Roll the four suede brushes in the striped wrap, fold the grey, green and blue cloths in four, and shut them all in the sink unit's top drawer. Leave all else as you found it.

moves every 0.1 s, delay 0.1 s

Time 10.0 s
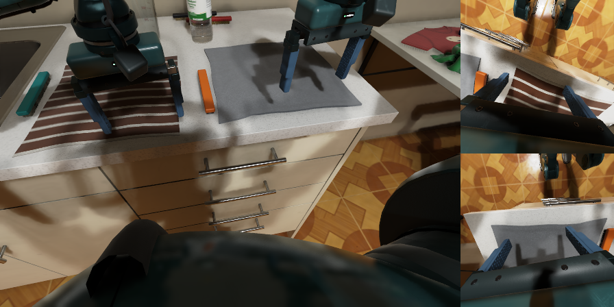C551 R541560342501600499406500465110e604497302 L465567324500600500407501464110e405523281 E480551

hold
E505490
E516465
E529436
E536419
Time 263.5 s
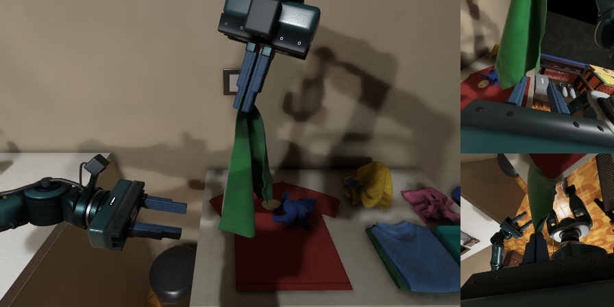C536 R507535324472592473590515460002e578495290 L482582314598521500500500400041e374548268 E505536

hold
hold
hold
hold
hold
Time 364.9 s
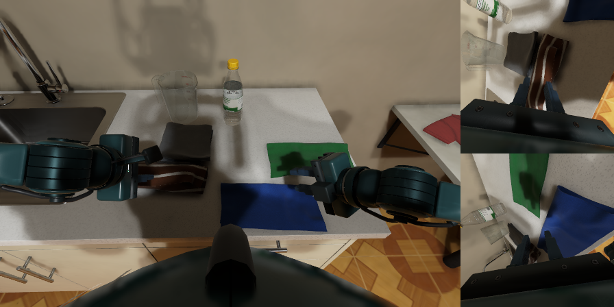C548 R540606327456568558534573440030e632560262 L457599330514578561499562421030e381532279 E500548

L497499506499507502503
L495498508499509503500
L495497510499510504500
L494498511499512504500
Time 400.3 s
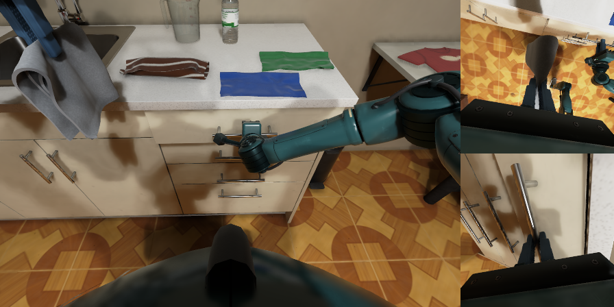C548 R516620379499550586499414550012e575548315 L435538335500600507600500500008e391498273 E500548

hold
hold
hold
hold
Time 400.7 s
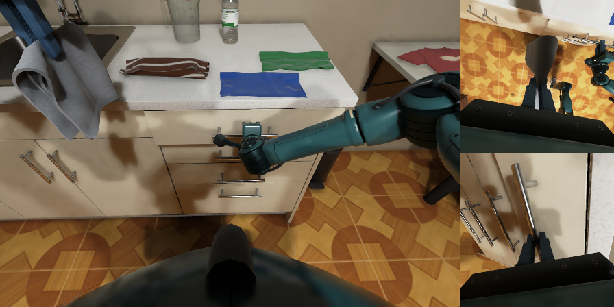C548 R516620379499550586499414550012e575548315 L435538335500600507600500500008e391498273 E500548

hold
hold
R500501492498500501504e501497500
R500501486497500501500e502496500
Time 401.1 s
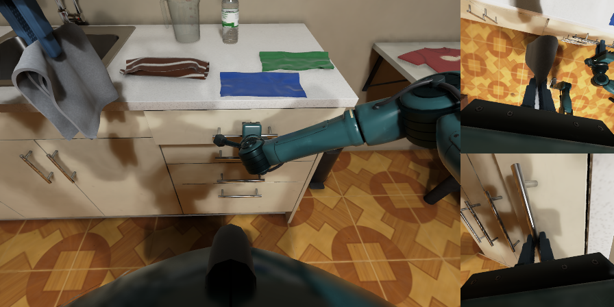C548 R516621377499551586499414551012e575548315 L435538335500600507600500500008e391498273 E500548

R500501481497500501500e502497500
R500501479496500501500
R499502477496500501500
R499502476496501501500
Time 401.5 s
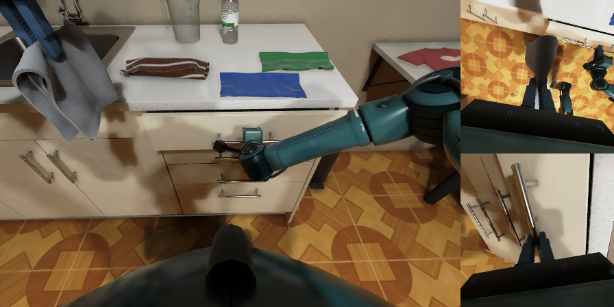C548 R516621370500554584499416554012e577546315 L435538335500600507600500500008e390498273 E500548

R499502474495500501500
R499502474495500501500
R499502474495500501500
R499502474495500502500
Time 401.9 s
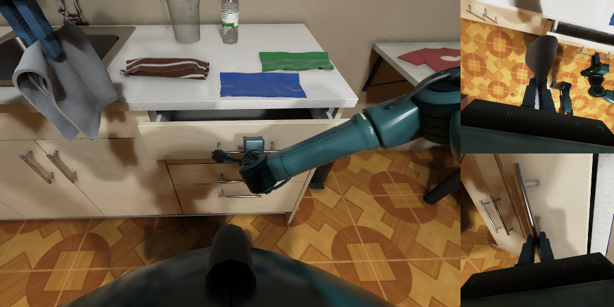C548 R517621359501559581499419559012e578546314 L435538335500600507600500500008e390498273 E500548

R499502474495500502500
R498502473494500501500e502497500
R498502472494500501500
R498502471494500502500
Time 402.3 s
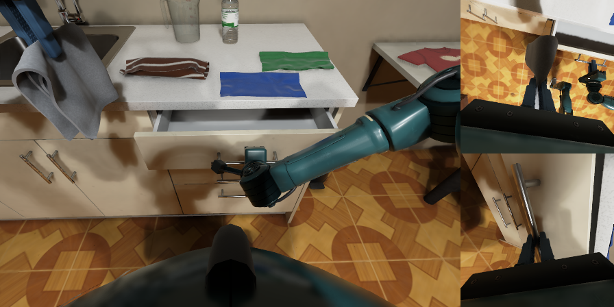C548 R517620347501564576499424564012e579544314 L435538335500600507600500500008e391498273 E500548

R498502471494499502500
R498502472494499502500
R498502474494500502500 L500500500
R498503476495500502500
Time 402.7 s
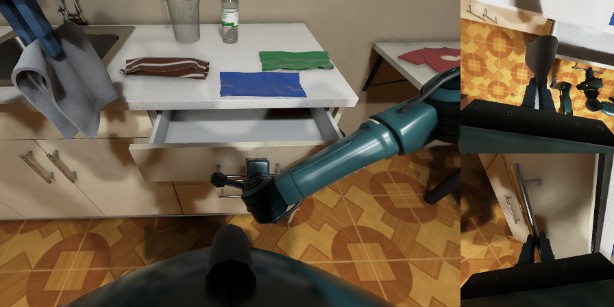C548 R517621337501569572498428569012e580545314 L435538335500600507600500500008e391498273 E500548

R497503478495500502500
R497503479495500502500
R497503479495500502500e497502500
R497503479495500502500
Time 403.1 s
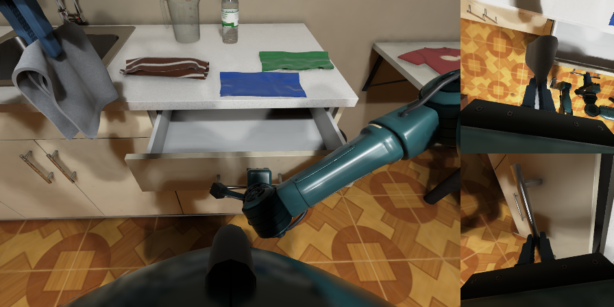C548 R518621329501572569499431572012e580546314 L435538335500600507600500500008e391498273 E500548

R497503480495499502500
R497503481495499502500
R497503482496500502500
R497503483496500502500
